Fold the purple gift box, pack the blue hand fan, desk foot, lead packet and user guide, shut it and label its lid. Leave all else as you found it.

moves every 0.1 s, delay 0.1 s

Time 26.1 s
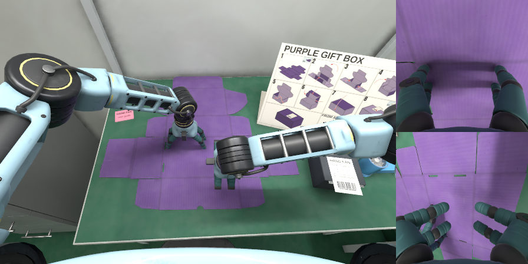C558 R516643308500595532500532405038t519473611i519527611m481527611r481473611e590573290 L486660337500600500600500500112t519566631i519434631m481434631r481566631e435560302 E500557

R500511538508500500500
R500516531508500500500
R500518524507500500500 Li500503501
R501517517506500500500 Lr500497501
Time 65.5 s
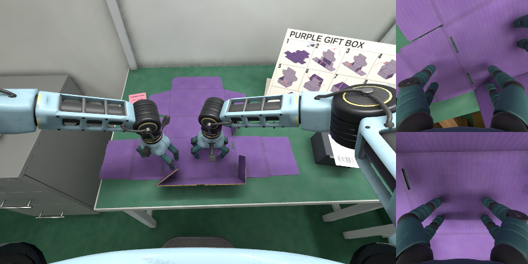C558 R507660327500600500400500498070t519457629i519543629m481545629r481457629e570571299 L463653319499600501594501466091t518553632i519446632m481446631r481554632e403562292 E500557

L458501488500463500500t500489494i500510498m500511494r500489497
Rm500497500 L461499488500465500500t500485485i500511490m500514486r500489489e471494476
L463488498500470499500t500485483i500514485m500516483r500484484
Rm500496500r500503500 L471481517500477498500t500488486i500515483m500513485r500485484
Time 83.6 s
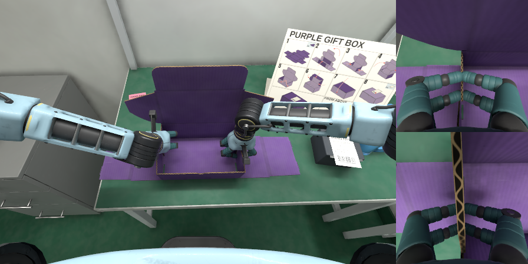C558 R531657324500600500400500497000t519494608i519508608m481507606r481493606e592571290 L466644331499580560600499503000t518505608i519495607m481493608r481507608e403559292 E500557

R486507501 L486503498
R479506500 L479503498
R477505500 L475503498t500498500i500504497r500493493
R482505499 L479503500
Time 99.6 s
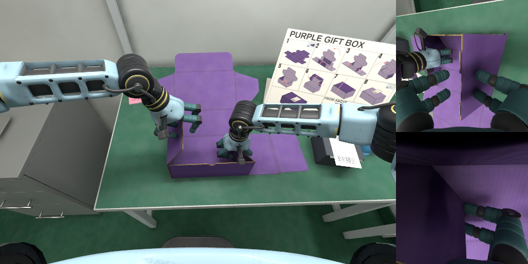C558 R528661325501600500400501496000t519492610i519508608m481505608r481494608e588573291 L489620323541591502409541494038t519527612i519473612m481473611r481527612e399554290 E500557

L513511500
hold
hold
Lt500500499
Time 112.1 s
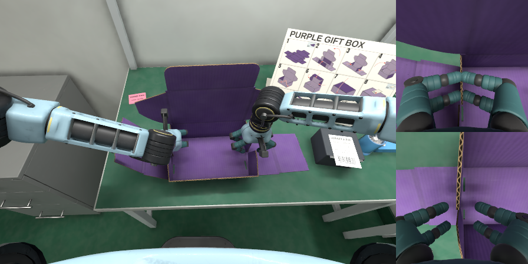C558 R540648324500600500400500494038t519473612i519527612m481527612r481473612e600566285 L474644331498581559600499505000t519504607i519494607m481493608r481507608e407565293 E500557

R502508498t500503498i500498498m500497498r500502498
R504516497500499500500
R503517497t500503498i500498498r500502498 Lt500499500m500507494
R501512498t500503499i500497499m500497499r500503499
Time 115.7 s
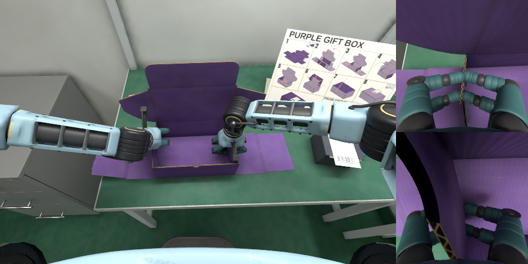C558 R523660328500600500400500496000t519494608i519508608m481504606r481489607e584574293 L458644334500580559600500500000t519508608i519496606m481492608r481506608e394561286 E500557

R502502499t500505496i500493495r500503499e501497501 L497505501
R507502499 L503505500499498500500
R508503499 L504504500
R505505500
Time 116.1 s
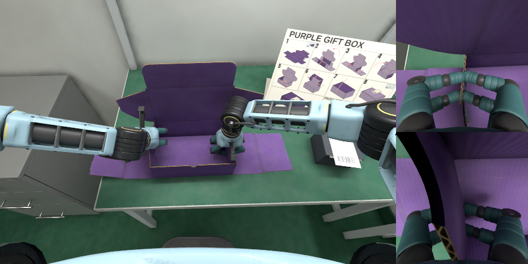C558 R523660328500600500400500496000t519494608i519508608m481504606r481489607e584574294 L458644334500580559600500500000t519507608i519496606m481492608r481506608e394561285 E500557

R503507500 Lm500508495
R502508500
hold
hold
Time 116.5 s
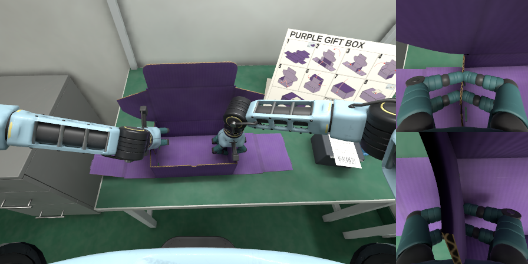C558 R524660328500600501400500496000t519494607i519508608m481504606r481489607e585573294 L459644334499581559600500501000t519506608i519495606m481492608r481506608e395561286 E500557

hold
Rt500503498m500497498r500505497
Lt500498499i500502499m500504497r500498498
Lt500501500i500501500m500501500r500501500
R502507500 L500504501t500502500i500498500m500498500r500502500
Lt500505500i500495500m500496500r500504500
Lt500511501i500487501m500489500r500511500
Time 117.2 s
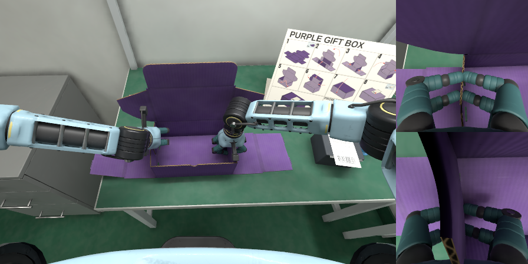C558 R524660329500600502400500496000t519494607i519508607m481504606r481489607e585573294 L459644334500581559600500501000t519507607i519495606m481491608r481507608e395561286 E500557

Lt500520503i500476504m500479503r500519503
Lt500516504i500480505m500485503
Li500489503m500492502
Lt500502501
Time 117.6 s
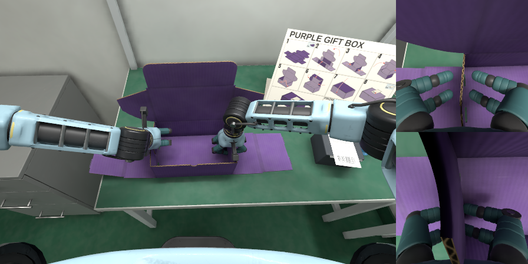C558 R524660329500600502400500496000t519494607i519508607m481504605r481489606e585573294 L459645334499581559600500502032t519525610i519476610m481475611r481522610e396562287 E500557

hold
L501502491496499500500e502496502
L503507475490497500500i500499501
L510509469485496500500
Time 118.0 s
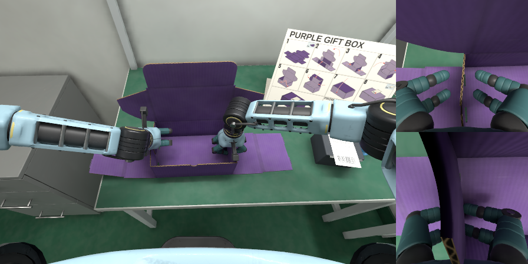C558 R524660329500600502400500496000t519494607i519508607m481504605r481489606e585573294 L459645334499581559600500502037t519527611i519474611m481473611r481527611e396562287 E500557

L520510477485497500500
L528507490488499500500
L531504499
L530501501
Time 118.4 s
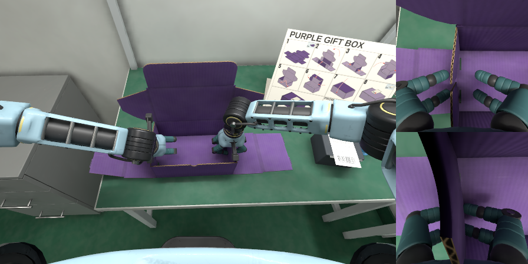C558 R524660329500600502400500496000t519494607i519508607m481504605r481489606e585573294 L464648326497589545600500505038t519527611i519473611m481473611r481527611e400562290 E500557

L527500502
L515500501
L495500500
L476500499i500501499
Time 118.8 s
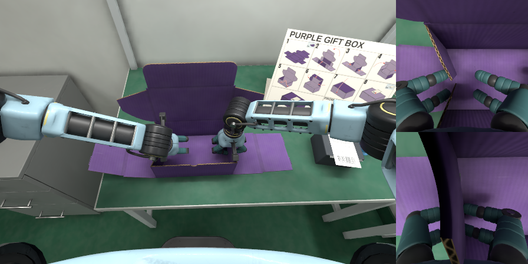C558 R524660329500600502400500496000t519494607i519508607m481504605r481489606e585573294 L472649326497590543600500505038t519527611i519473612m481473611r481527611e407564294 E500557

L464500498503500500500
L466492494e471489482
L476478487503500500500
L484464482
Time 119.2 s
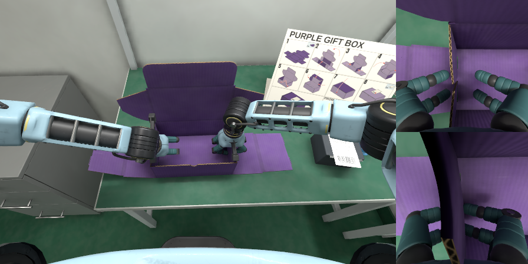C558 R524660329500600502400500496000t519494607i519508607m481504605r481489606e585573294 L463648325498590545600500505037t519527611i519473611m481473611r481527611e399562289 E500557

L484457478
L484462481
L489476487
hold
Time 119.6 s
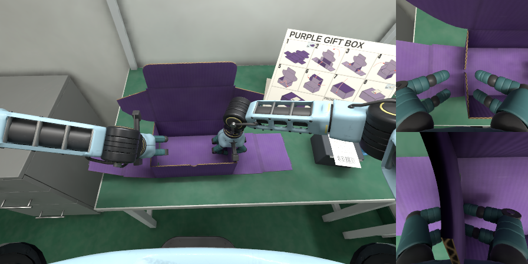C558 R524660329500600502400500496000t519494607i519508607m481504605r481489606e585574294 L457635319498589546600499505037t519527611i519474611m481473611r481527611e390555282 E500557

hold
hold
hold
hold
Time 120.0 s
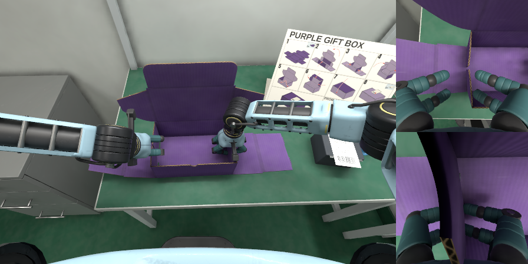C558 R524660329500600502400500496000t519494607i519508607m481504605r481489606e585574294 L456633317498589546600500505037t519527611i519474611m481473611r481527611e388554280 E500557

hold
L502500501
hold
hold
hold
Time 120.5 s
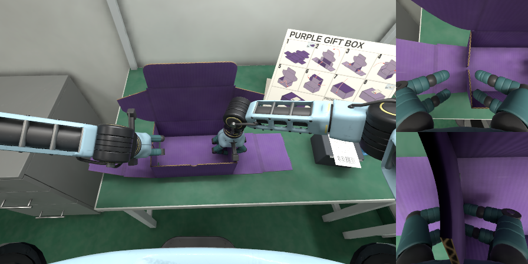C558 R524660329500600502400500496000t519494607i519508607m481504605r481489606e585574294 L456633317498589546600500505037t519527611i519474611m481473611r481527611e388554280 E500557

L494501501496487495500
L488501502493473489500
L482502503491462485500e487503486
L480502503491459483500e488500485
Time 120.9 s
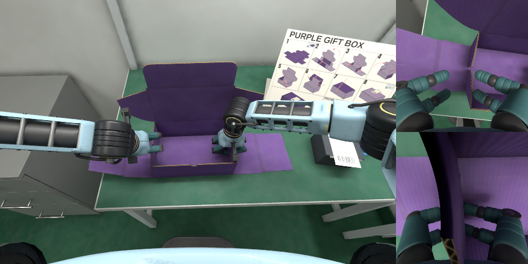C558 R524660329500600502400500496000t519494607i519508607m481504605r481489606e585574294 L454633317497591541597493523037t519527611i519474611m481473611r481527611e387555279 E500557

L480502504491458484500e488501485
L480502504492458485500e489503485
L480503503492458486500e490505485
L479504503492458486500e489502484
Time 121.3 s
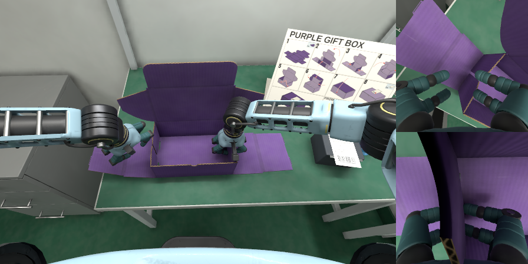C558 R524660329500600502400500496000t519494607i519508607m481504605r481489606e585573294 L447634318497595530572481566037t519527611i519474611m481473611r481527611e383555274 E500557

L479504503492457486500
L478504503492457487500
L478503503492457488500
L478503502492457488500
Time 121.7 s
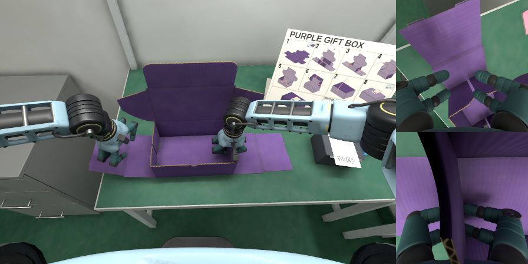C558 R524660329500600502400500496000t519494607i519508607m481504605r481489606e585573294 L439635319500598520528480594037t519527611i519474611m481473611r481527611e380556269 E500557

L478503503493457488500
L478504503492457488500
L479504503492457489500
L479503503491457489500
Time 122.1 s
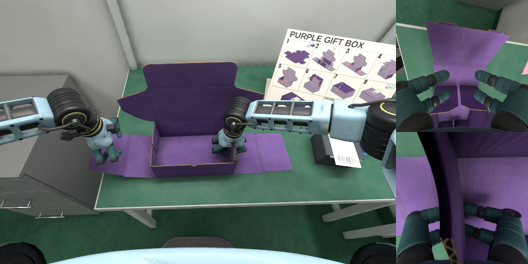C558 R524660329500600502400500496000t519494607i519508607m481504605r481489606e585573294 L432637319506599513476489596037t519527611i519474611m481473611r481527611e377557263 E500557

L478503503491457489500
L478502503491458488500
L478502503490458488500
L479502503489458488500
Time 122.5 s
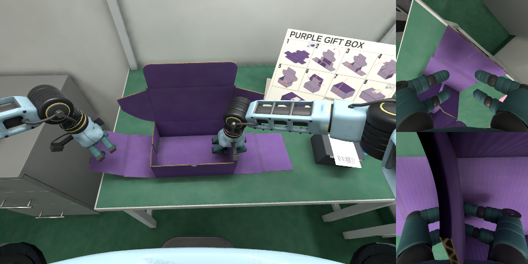C558 R524660329500600502400500496000t519494607i519508607m481504605r481489606e585573294 L424638320515599508432504573037t519527611i519474611m481473611r481527611e375558258 E500557

L480503503488458488500e497497493
L481504503487458488500
L481505503486459487500
L484508503486461487500
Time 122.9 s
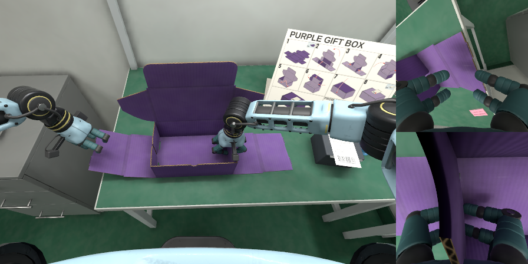C558 R524660329500600502400500496000t519494607i519508607m481504605r481489606e585573294 L417639321526596504408524530037t519527611i519474611m481473611r481527611e374557255 E500557

L490522502489471490500
L500534502493482494500
L515532502
L527519502499497500500
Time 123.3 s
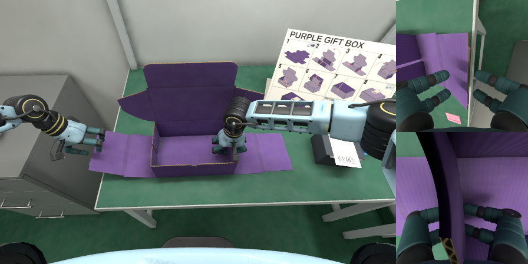C558 R524660329500600502400500496000t519494607i519508607m481504605r481489606e585573294 L415646322536593502407536496037t519527611i519474611m481473611r481527611e374559256 E500557

L535498502
L538482501500500502500
L541466502500500500500
L546456502500501498500
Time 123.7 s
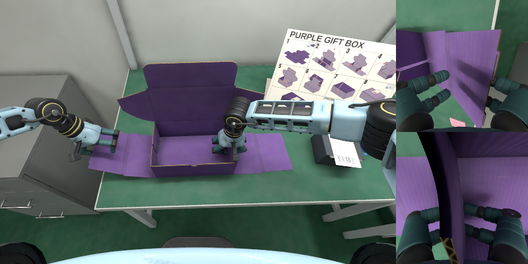C558 R524660329500600502400500496000t519494607i519508607m481504605r481489606e585573294 L425646322535594502406535495037t519527611i519474611m481473611r481527611e376560260 E500557

L555450502500501495500
L565449503500501494500e508490519
L573456503500500494500e515489530
L578465504e521490538
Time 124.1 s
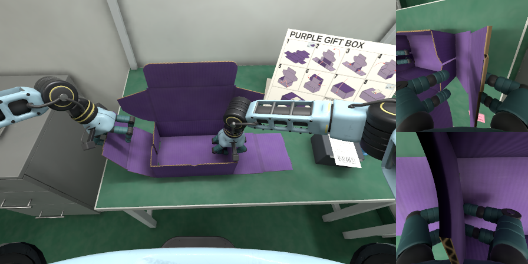C558 R524660329500600502400500496000t519494607i519508607m481504605r481489606e585573294 L444629323539592502408539495037t519527611i519474611m481473611r481527611e377557263 E500557

L578478503500500497500
R502506499 L577490503
L571501501
L567513501
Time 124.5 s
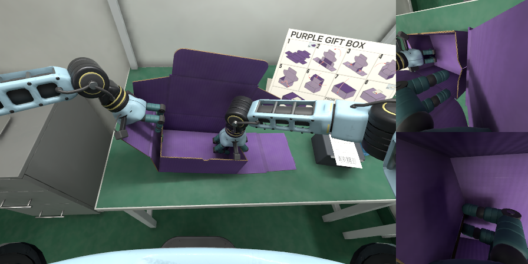C558 R526660329500600501400500496000t519492608i519507607m481505605r481489606e586573293 L465621325542591503410542495037t519527611i519474611m481473611r481527611e385554276 E500557

L553517502
Ri500497499
Rt500504498i500497499m500496498
Ri500496499
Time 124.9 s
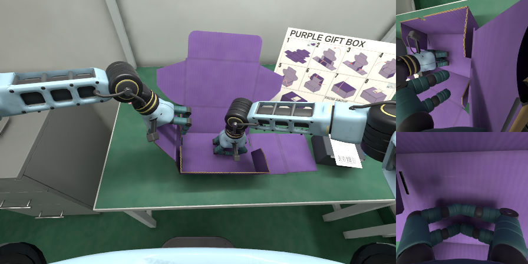C558 R524662327498600500400498496000t519494608i519505606m481504606r481491606e584574291 L482624324543590502410543495037t519527611i519474611m481473611r481527611e393556284 E500557

hold
Rt500505497r500504498
Ri500495497
hold
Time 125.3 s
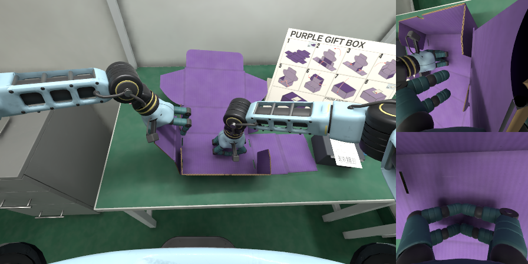C558 R525661328500600500400500496000t519494608i519505607m481503606r481491606e585574293 L482624324542591502410542495037t519527611i519474611m481473611r481527611e395556286 E500557

Rt500503499i500499500m500500501r500500501
Rt500501500i500501501m500502502r500498502 L501500499
Rt500501499r500498501
Rr500499500 Lt499500500
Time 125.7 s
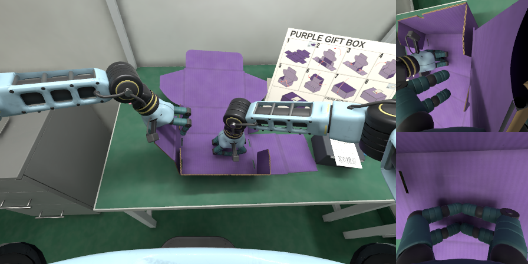C558 R524662327500600500400500496000t519494609i519506607m481504607r481490607e584574292 L482624324542591502409542495037t519527611i519474611m481473611r481527611e394556285 E500557

R502495500t500498502i500502503m500502503r500498503 L500499499
R505488502t500489509i500514513m500514513r500488513
R509484506500501502500t500470518i500530520m500531520r500478518
R513485510500502506500t500466516i500533517m500534517r500474516
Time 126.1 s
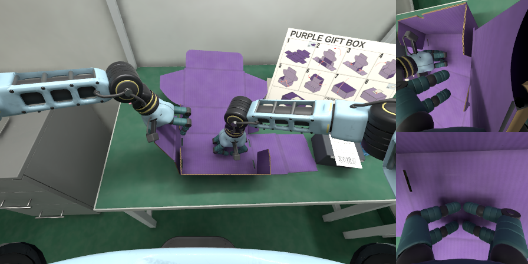C558 R525659328500600500400500496010t519487616i519513615m481511615r481484615e585573292 L482624324542591502409542495037t518527611i519474611m481473611r481527611e395556285 E500557

R513493510500502507500i500526510m500527510r500477511
R509503507t500488503i500518504m500516504
R505510502500501502500i500507501m500507501
R501512500i500501500m500502500
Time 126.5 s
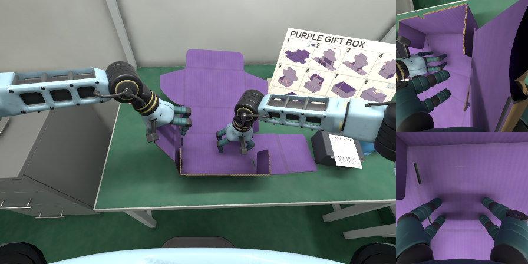C558 R528657331493600500400493498070t519457629i519543629m481542629r481459629e589572290 L482624324542591502409542495038t518527612i519474611m481473611r481527611e394556285 E500557

R500510499r500499500 L494499501500501500500t501499499
Rt500501500 L485497505500503500500
Rr500499500 L480492507500504500500
L484486506
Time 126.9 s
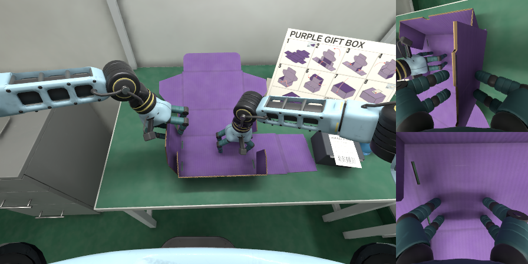C558 R529659332495600500400495498072t519456629i519544629m481543629r481458629e589573291 L479624326542591502409542497037t519526611i519474611m481473611r481527611e394556285 E500557

L491484503
Rt500502501r500498501 Lt500501501
L500495500
hold
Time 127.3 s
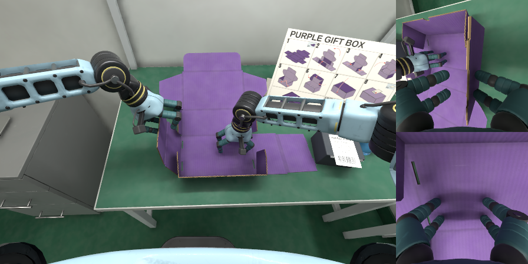C558 R529659332496600500400496498071t519456629i519543629m481543629r481458629e589573292 L476619327542591501409543499037t519527611i519474611m481473611r481527611e391555283 E500557

L501499500
Rt500502501
hold
Rt500503501r500497501
L502499499
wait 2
Rr500496500
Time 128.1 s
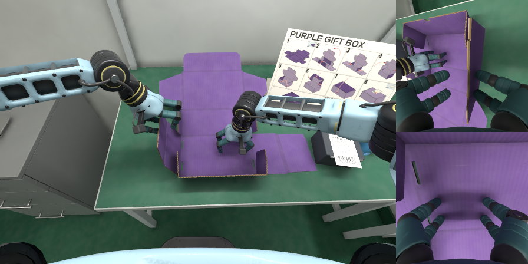C558 R529659332496600500400496498071t519456629i519543629m481543629r481458629e588573292 L476619327542591501409542498038t519527612i519474611m481473611r481527611e391555283 E500557

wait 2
L513494495500499499500
Rt500504500 L526489491500498498500
Rr500496500 L540488491500498497500
L546492496500498495500
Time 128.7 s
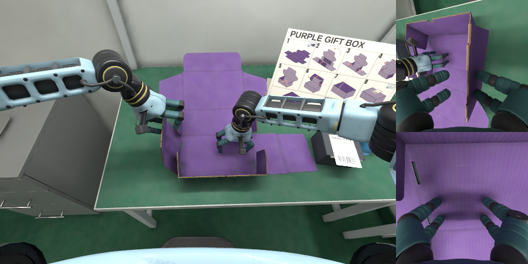C558 R529659332496600500400496498071t519456629i519543629m481543629r481458629e589573292 L479617325543590501410543498038t519527612i519474611m481473611r481527611e392554284 E500557

Rr500495501 L547500499500499493500
L544506501500500492500
L539512501500500491500
L534517501501500491500
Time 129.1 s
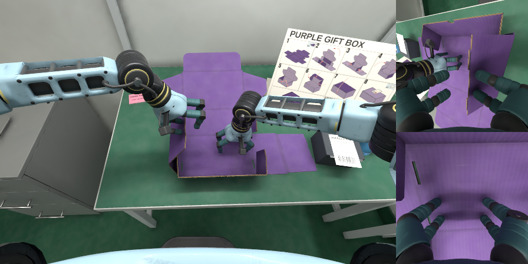C558 R529659332496600500400496498071t519457629i519543629m481543629r481458629e588573292 L494616324549587502413549496038t519527612i519474611m481473611r481527611e400556290 E500557

Rt499504501 L528520501501500490500t500499499e512514506
Rr500494500 L522521501501500491500e508515503
L517521500500500491500
L512519500500500493500
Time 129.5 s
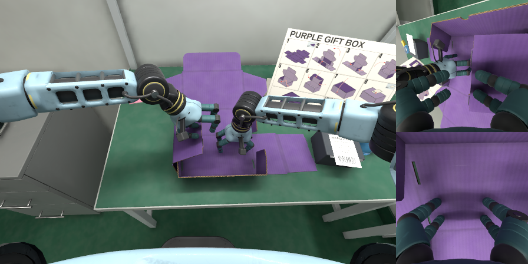C558 R529659332496600500400496498071t519457629i519543629m481543629r481458629e588573292 L504622325558582502418558497037t519527611i519474611m481473611r481527611e405560293 E500557

Rr500494500 L508514500
R500507499t500504501 L503506500501500499500
L495495500500500507500t500501501
L486486500500500514500r500501501
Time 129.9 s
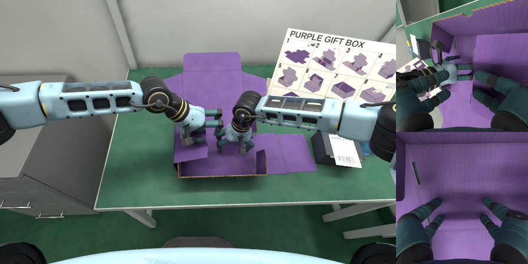C558 R529659332496600500400496498071t518457629i519543629m481543629r481456629e588573292 L507627325562578502422562497036t519526610i519474611m481473611r481526611e406565293 E500557

Rr500496501 L474480499499499519500
Rr500497501 L463479499499499519500
L451479498499500514500
Rr500498500 L442480498
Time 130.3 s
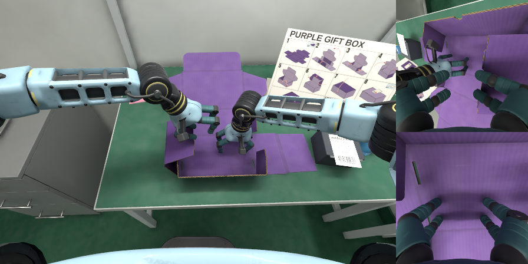C558 R529659332496600500400496498071t519457630i519543629m481543629r481455629e588573292 L500622325548588502412548496037t519527611i519474611m481473611r481527611e405557294 E500557

L441486498
L444492498500500501500
Rr500498500 L449497498
Rr500499500 L453495499
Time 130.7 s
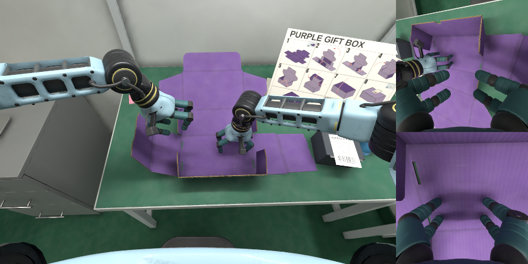C558 R529659332496600500400496498071t519457630i519543629m481543629r481455629e588573292 L481617324543590502410543496037t519527611i519474611m481473611r481527611e393554285 E500557

Rt500504500e501504498 L465481506e482491480
L478468512
Rr500500501 L491470512
L498482507
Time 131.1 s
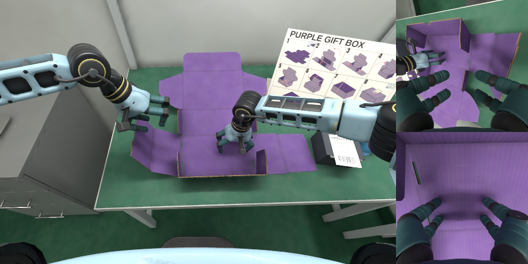C558 R529659332496600500400496498071t519457629i519543629m481543629r481455629e588573292 L468612325543590502410543496037t519527611i519474611m481473611r481527611e386552277 E500557

hold
Rr500501500
hold
Rr500501501
Rr500501501 L502502503502508502500t500497498i500503499m500503498r500497498
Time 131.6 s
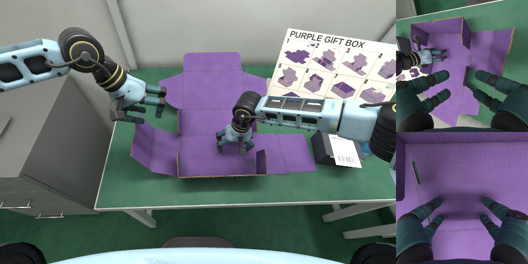C558 R529659332496600500400496498070t519457629i519543629m481543629r481456629e588573292 L467607327542591502409542496037t519527611i519474611m481473611r481527611e386550277 E500557

Rr500502501 L504506508505521505500
L506509512508533507500i500503498m500503498
Rt500504501 L508512515510540508500t500497499i500503499m500503499r500497499
L508512515511543507500t500497499i500503499m500503499r500496499
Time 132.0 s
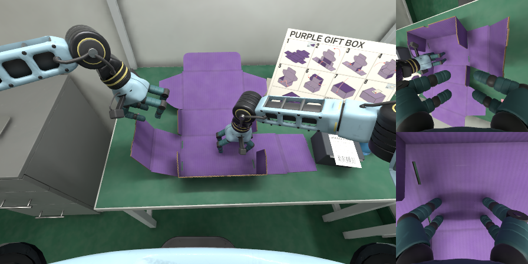C558 R529659332496600500400496498070t519457629i519543629m481543629r481456629e588573292 L468609329539592498409538515032t519524610i519476610m481475610r481525610e389551281 E500557

Rr500503501 L508512515511544506500t500498499i500504499m500503499r500497499
Rt500503501 L508512515510544505500i500501500m500501500r500499500
L508512515510544505500t500498499i500503498m500503498r500497498
L508511515510544504500t500499500i500500501m500501500r500499500
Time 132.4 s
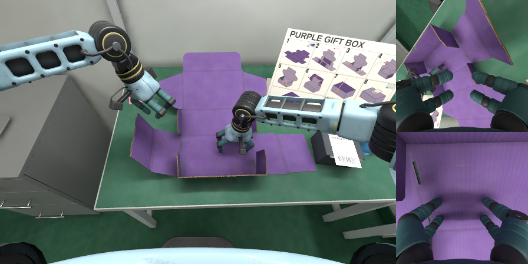C558 R529659332496600500400496499070t519458629i519543629m481543629r481456629e588573292 L470613334529595492427528562026t519522609i519479609m481478609r481522609e397552288 E500557

L507511515511544503500
Rr500503500 L507512515510544503500i500499501e522501513
Rr500504500 L507512515510544503500
L507511515510545503500
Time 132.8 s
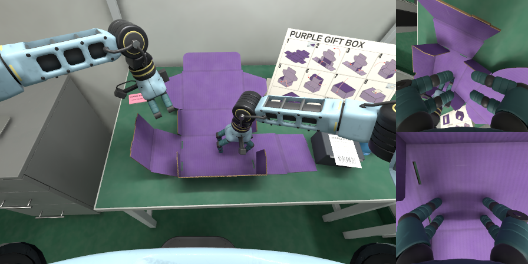C558 R529659332496600500400496499070t519458629i519543629m481543629r481456629e588573292 L472617339521597490466517593025t519521609i519479609m481479608r481521609e405554293 E500557

L508511514510545503500
L508512514510544502500
Rt499502500 L507512514510544502500
L507512514510544503500
